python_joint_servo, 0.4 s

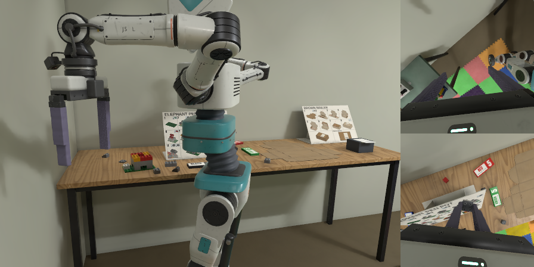R joints 72 131 -57 113 100 -101 73, 151 -605 1107, 0 -15 -99, -100 -5 1, 31. L joints 53 130 -54 106 113 -89 -18, 186 596 1092, 0 0 -100, 0 -100 0, 128. Torso joints 399. Base. Camera -221 1113 1257, 26 -95 -20, -96 -27 1
right.servo_j([1.265, 2.290, -1.001, 1.981, 1.748, -1.759, 1.275])
right.gripper.move(0.031)
left.servo_j([0.933, 2.276, -0.950, 1.842, 1.980, -1.562, -0.309])
left.gripper.move(0.128)
torso.move(0.399)
base.move(0.000, 0.000, 0.000)

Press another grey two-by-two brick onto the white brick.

right.servo_j([1.232, 2.224, -0.940, 2.066, 1.788, -1.736, 1.251])
right.gripper.move(0.021)
left.servo_j([0.933, 2.276, -0.950, 1.840, 1.981, -1.563, -0.311])
